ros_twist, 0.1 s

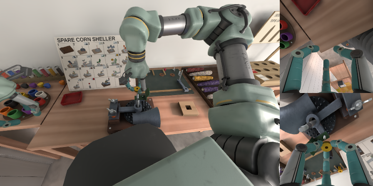R 394 -136 122, 1 0 -100, 98 18 1, 23, tips 0 -19 146, 18 10 147, -17 10 147. L 395 267 148, 1 0 -100, -27 -96 -1, 45, tips 0 30 146, 27 -15 147, -26 -16 146. Base. Head -22 47. Camera 99 -29 429, 63 -26 -73, -37 -93 0

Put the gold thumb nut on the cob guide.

right_twist: {linear: {x: -0.027, y: 0.010, z: -0.038}, angular: {x: -0.02, y: 0.06, z: 0.00}}
right_gripper: {position: 0.009}
right_thumb: {thumb_x: 0.000, thumb_y: 0.000, thumb_z: 0.000}
right_index: {index_x: 0.000, index_y: 0.000, index_z: 0.000}
right_middle: {middle_x: 0.000, middle_y: 0.000, middle_z: 0.000}
left_twist: {linear: {x: 0.000, y: 0.000, z: 0.000}, angular: {x: 0.00, y: 0.00, z: 0.00}}
left_gripper: {position: 0.045}
left_thumb: {thumb_x: 0.000, thumb_y: 0.000, thumb_z: 0.000}
left_index: {index_x: 0.000, index_y: 0.000, index_z: 0.000}
left_middle: {middle_x: 0.000, middle_y: 0.000, middle_z: 0.000}
cmd_vel: {linear: {x: 0.000, y: 0.000}, angular: {z: 0.00}}
head: {pan: 0.00, tilt: 0.00}
